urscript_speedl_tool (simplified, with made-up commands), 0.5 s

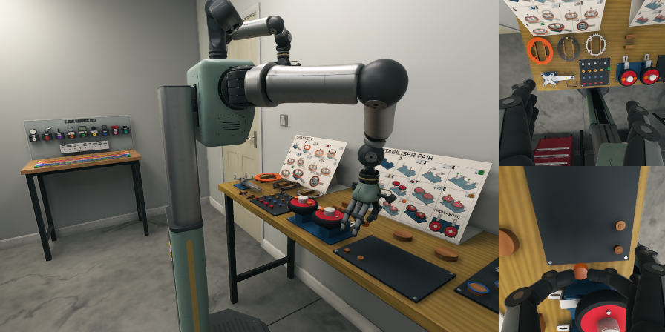R 373 413 818, 0 100 0, -87 0 -50, 15, tips 0 -19 129, 23 81 144, 0 14 131, -23 80 144. L 166 -34 1353, 0 100 0, 36 0 -93, 126, tips 0 76 145, 23 -74 147, 0 -74 147, -23 -74 147. Base. Camera 495, -1 24 97, 100 3 0

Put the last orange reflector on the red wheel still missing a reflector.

right: speedl(in_tool([-0.148, 0.070, -0.073, 0.00, 0.00, 0.00]), a=5)
right: rq_move(255)
right: set_thumb([0.000, 0.000, 0.000])
right: set_index([0.000, 0.000, 0.000])
right: set_middle([0.000, 0.000, 0.000])
right: set_ring([0.000, 0.000, 0.000])
left: speedl(in_tool([0.000, -0.001, 0.000, 0.00, 0.00, 0.00]), a=5)
left: rq_move(0)
left: set_thumb([0.000, 0.000, 0.000])
left: set_index([0.000, 0.000, 0.000])
left: set_middle([0.000, 0.000, 0.000])
left: set_ring([0.000, 0.000, 0.000])
set_base([0.000, 0.000, 0.000])
